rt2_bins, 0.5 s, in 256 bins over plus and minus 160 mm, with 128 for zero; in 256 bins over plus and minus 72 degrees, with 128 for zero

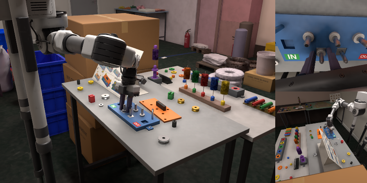R 500 -116 31, -20 -5 -98, 26 -97 0, 31. Base. Camera -27 -1035 550, 50 78 -38, 84 -55 0

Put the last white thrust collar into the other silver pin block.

0 120 149 170 127 130 133 184 128 128 128
